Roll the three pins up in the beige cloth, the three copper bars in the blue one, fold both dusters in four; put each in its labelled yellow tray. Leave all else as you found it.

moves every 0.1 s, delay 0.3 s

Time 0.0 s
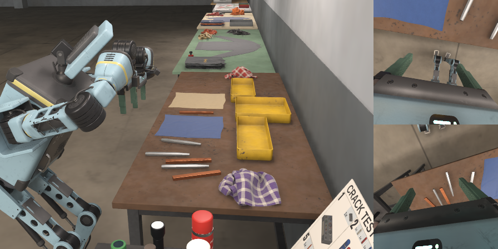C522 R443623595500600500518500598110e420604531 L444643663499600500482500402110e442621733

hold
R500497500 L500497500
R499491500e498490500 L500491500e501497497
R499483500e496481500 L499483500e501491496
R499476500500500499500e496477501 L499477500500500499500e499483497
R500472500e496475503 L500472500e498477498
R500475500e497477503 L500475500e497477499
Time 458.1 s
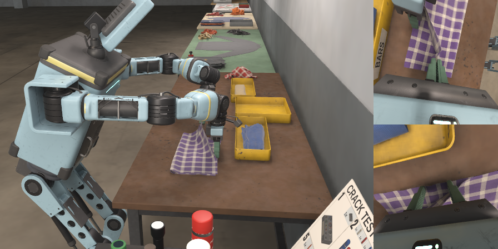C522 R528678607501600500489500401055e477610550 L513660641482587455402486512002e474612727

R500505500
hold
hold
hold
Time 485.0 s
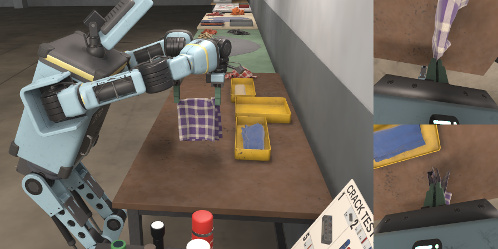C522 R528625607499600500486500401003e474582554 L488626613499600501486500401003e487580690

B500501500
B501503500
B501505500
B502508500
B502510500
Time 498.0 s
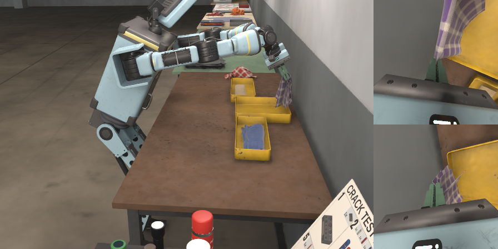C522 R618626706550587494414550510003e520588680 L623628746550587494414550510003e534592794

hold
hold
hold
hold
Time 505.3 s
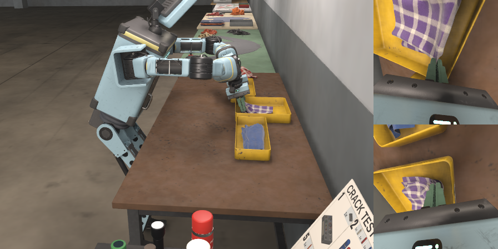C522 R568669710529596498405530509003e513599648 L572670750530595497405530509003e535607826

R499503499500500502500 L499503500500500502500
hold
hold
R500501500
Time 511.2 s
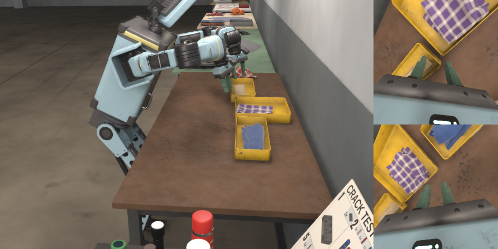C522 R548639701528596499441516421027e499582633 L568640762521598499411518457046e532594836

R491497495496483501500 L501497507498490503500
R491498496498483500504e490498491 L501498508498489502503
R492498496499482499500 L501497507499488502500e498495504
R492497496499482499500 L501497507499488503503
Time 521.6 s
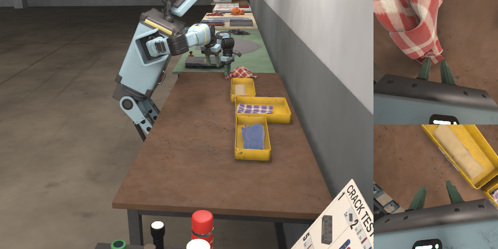C522 R536634813520595524580498441050e486589734 L565674908500600500443500418025e532611979

L500506500
L500506500
L500504500
L499502500
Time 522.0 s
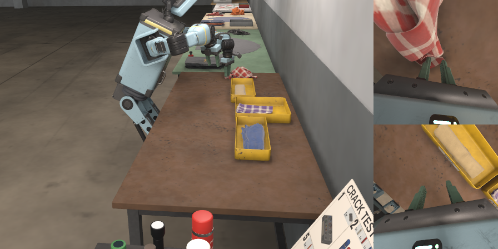C522 R536634813520595524580498441050e486589734 L565677908500600500443500418025e532613979

hold
L500500500
hold
L500501500
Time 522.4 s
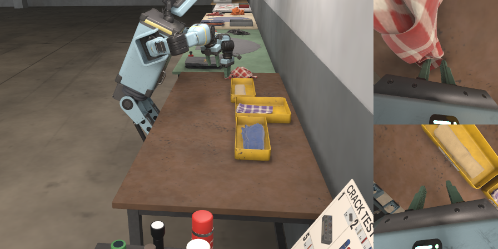C522 R536634813520595524580498441050e486589734 L565678908500600500443500418025e532614979

L500502500
L500503500500501501500
L500503500
L499504499500500500500
L498504497
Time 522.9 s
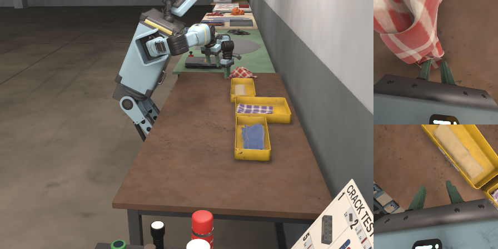C522 R536634813520595524580498441050e486589734 L565679908500600500442500418025e532614979

L495504496
L494503496
L494503496
L494504495
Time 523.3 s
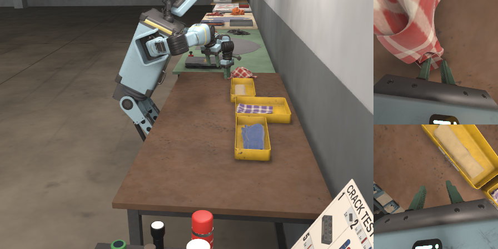C522 R536634813520595524580498441050e486589734 L564680908500600500442500418025e532614978

L494503495
L494503496
L494503496
L494503495
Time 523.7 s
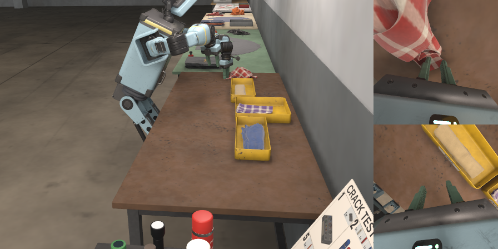C522 R536634813520595524580498441050e486589734 L562680906501600500442500418025e533615978

L494503495
L494504495
L495503496
hold
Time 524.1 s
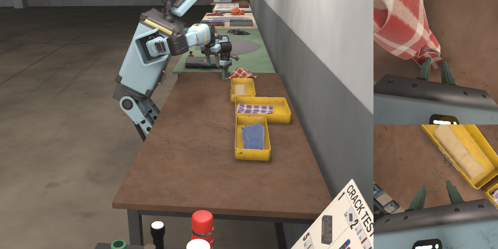C522 R536634813520595524580498441050e486589734 L560680904500600500442500418025e533615977

hold
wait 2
L499504500500500501496
L499504501
L499503501499500501496
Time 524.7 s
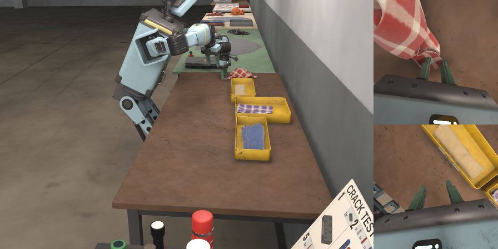C522 R536634813520595524580498441050e486589734 L559680903500600500442500418025e534615976

L500504501
L500504501500500501496
L500504502
L500503502500500501495
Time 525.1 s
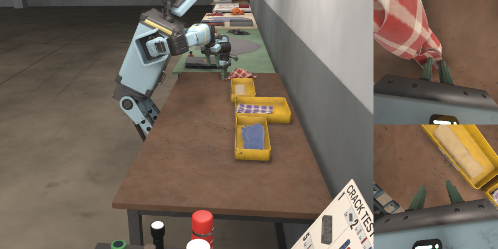C522 R536634813520595524580498441050e486589734 L559680903500600500442500418018e533615976

L501503503
L501504502500500501495
L501504503
hold
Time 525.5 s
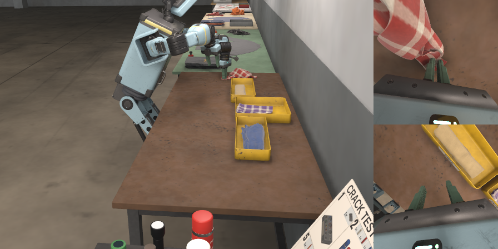C522 R536634813520595524580498441050e486589734 L559680904500600500442500418008e533615977

hold
L500504501500500500500
hold
hold
hold
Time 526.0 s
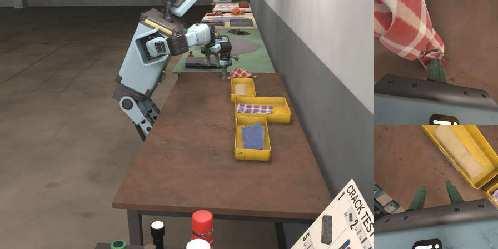C522 R536634813520595524580498441050e486589734 L560680904500600500442500419000e533615977

L500495501
L500489502501499501512
L503482502500495501500
L505478503500492500528
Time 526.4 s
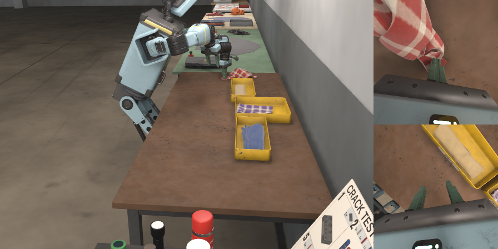C522 R536634813520595524580498441050e486589734 L560680904500600500442500419000e533615977

L507478504500488500500
L507481504500484500531
L509483505500482500500
L510484505500483500522
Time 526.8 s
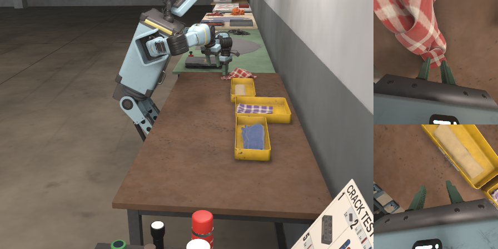C522 R536634813520595524580498441050e486589734 L561671905500600500449500414033e533612978

L511487504500483500500
L511490503500483500512e502492497
L511492503500483500500
L512493503500483500512
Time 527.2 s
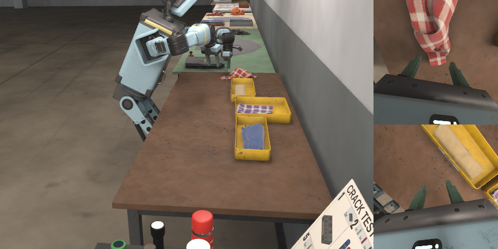C522 R536634813520595524580498441050e486589734 L565664907500600500473500404070e533609978

L512494503500483500500
L512495503500483500506
L510496502500486500500
L507497501500491500500
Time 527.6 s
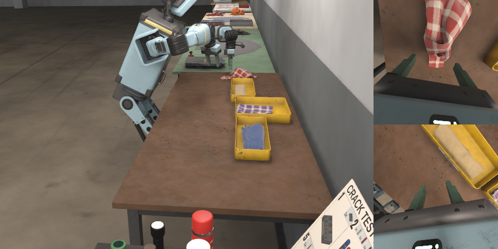C522 R536634813520595524580498441050e486589734 L570661909500600500499500400094e533607977

L504499501500495500500
hold
hold
L500500500
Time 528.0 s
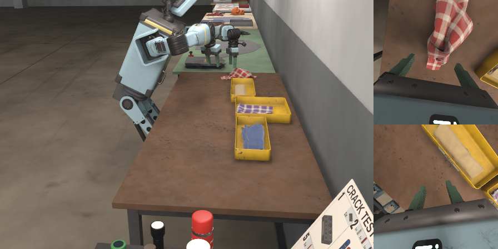C522 R536634813520595524580498441050e486589734 L574659910499600500517500401100e534606976

L500501500
L499504498
L498509496
L498515495
L497520494500501499500
L497522494
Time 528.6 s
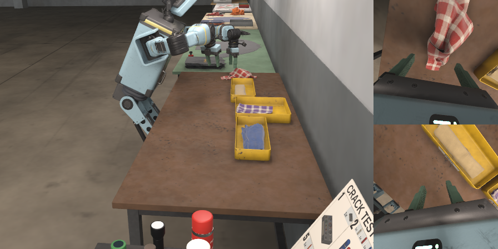C522 R536634813520595524580498441050e486589734 L574660909499600500517500402100e534607976

L498521495e502507496
L499522497e501507498
L499522499e500508499
L499518500
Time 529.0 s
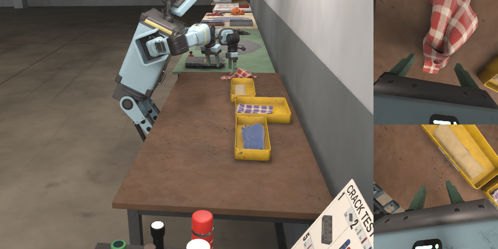C522 R536634813520595524580498441050e486589734 L573668907500600500516500401100e535611975

L500513499
L499507499
L500502500
hold
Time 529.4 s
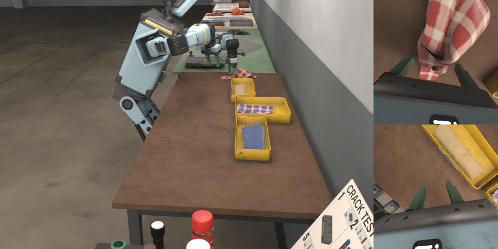C522 R536634813520595524580498441050e486589734 L572676906500600500517500401100e535614974

hold
L500500500500500500497
L500500500500500500496
L500500500500500500497
hold
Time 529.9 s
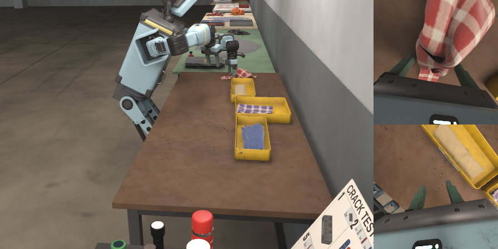C522 R536634813520595524580498441050e486589734 L572678906500600500517500401100e535615974

L500500500500500500497
hold
L500500500500500500497
hold
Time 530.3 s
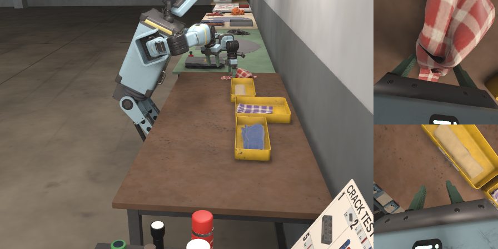C522 R536634813520595524580498441050e486589734 L572678906500600500517500401094e535615974

L500500500500500500497
hold
L500500500500500500497
hold
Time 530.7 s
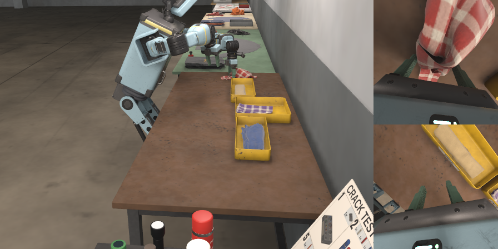C522 R536634813520595524580498441050e486589734 L572678906500600500517500401088e535615974

L500500500500500500497
hold
L500500500500500500497
hold
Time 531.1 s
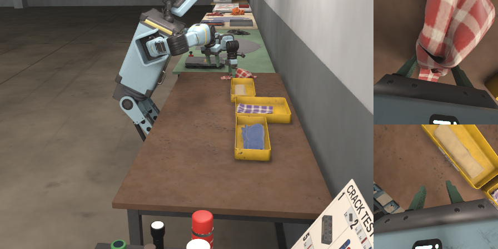C522 R536634813520595524580498441050e486589734 L572678906500600500517500401082e535615974

L500500500500500500497
hold
L500500500500500500497
hold
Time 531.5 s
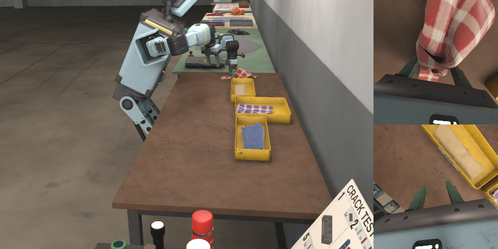C522 R536634813520595524580498441050e486589734 L572678906500600500517500401076e535615974

L500500500500500500497
hold
L500500500500500500497
hold
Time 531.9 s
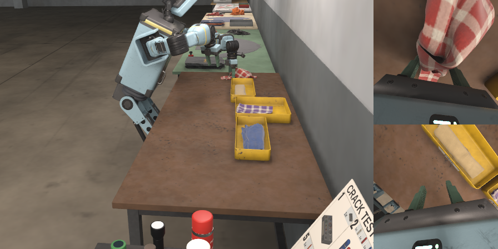C522 R536634813520595524580498441050e486589734 L572678906500600500517500401070e535615974

L500500500500500500497
hold
L500500500500500500497
hold
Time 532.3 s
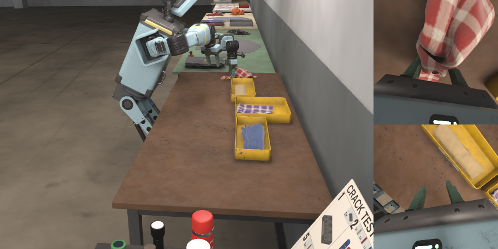C522 R536634813520595524580498441050e486589734 L572678906500600500517500401064e535615974

L500500500500500500497
hold
L500500500500500500497
hold
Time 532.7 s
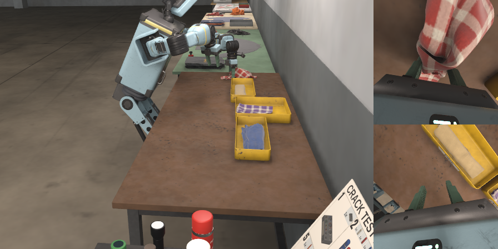C522 R536634813520595524580498441050e486589734 L572678906500600500517500401059e535615974

L500500500500500500497
hold
L500500500500500500497
hold
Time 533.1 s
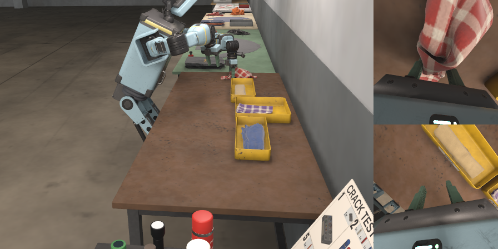C522 R536634813520595524580498441050e486589734 L572678906500600500517500401053e535615974

L500500500500500500497
hold
L500500500500500500497
hold
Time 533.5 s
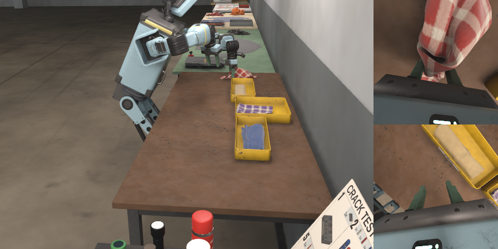C522 R536634813520595524580498441050e486589734 L572678906500600500517500401047e535615974

L500500500500500500497
hold
L500500500500500500497
hold
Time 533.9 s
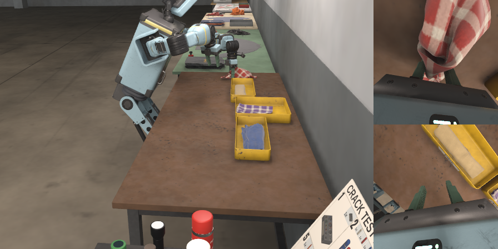C522 R536634813520595524580498441050e486589734 L572678906500600500517500401041e535615974

L500500500500500500497
hold
L500500500500500500497
hold
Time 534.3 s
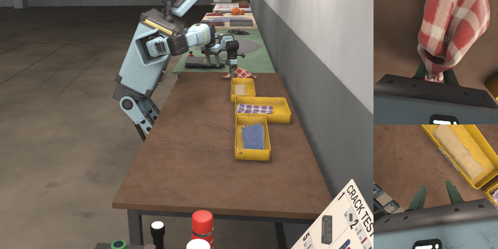C522 R536634813520595524580498441050e486589734 L572678906500600500517500401035e535615974

L500500500500500500497
hold
L500500500500500500497
hold
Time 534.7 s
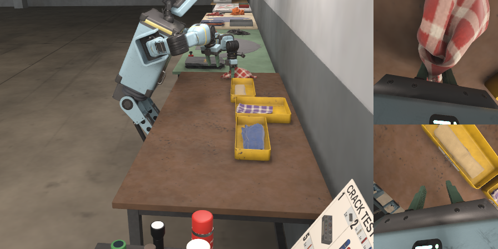C522 R536634813520595524580498441050e486589734 L572678906500600500517500401029e535615974

L500500500500500500497
hold
L500500500500500500497
hold
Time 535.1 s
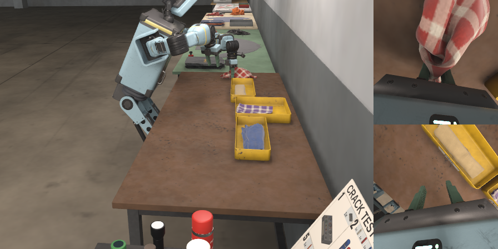C522 R536634813520595524580498441050e486589734 L572678906500600500517500401024e535615974

L500500500500500500497
hold
L500500500500500500497
hold
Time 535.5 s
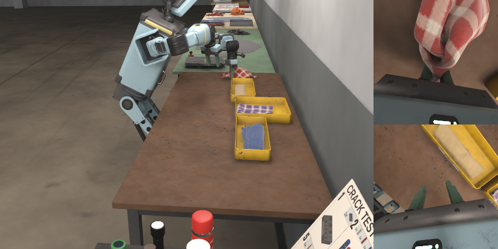C522 R536634813520595524580498441050e486589734 L572678906500600500517500401019e535615974

L500500500500500500497
hold
hold
hold
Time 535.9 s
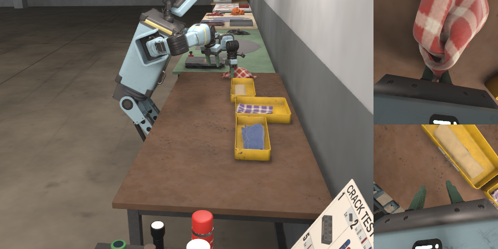C522 R536634813520595524580498441050e486589734 L572678906500600500517500401014e535615974

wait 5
R502498506502500499500 L500496499500499500500
R504496512505499497495 L500491499500498500500
R505494519508499495500 L500485499500497500500
R507493524510499493497 L499482499500496500500
R507492527511498493500 L499480498500495500500
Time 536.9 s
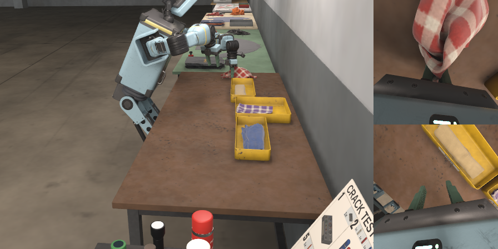C522 R536634814520595525580498441050e486589734 L572678906500600500517500401013e535614974

R507492527511498493500 L500479498500495500500
R508493526510499493500e506500503 L500479498500494501500
R507494524510499494500 L499480498500493501500
R506494522509499495500 L500481497500490500500
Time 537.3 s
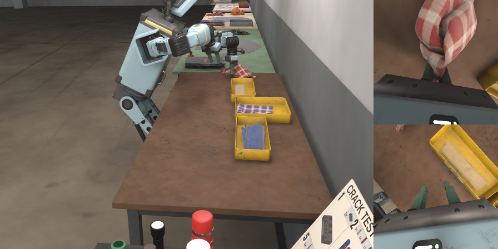C522 R539631823528588538582499442042e488591735 L572670905500600500523500403013e535612974

R506495520508499495497 L500482497500488500500e501489498
R505497519508499495497 L500483497500487500500
R505497519508499494500 L499482498500487500500
R505497519508498495500 L499483498500487500500
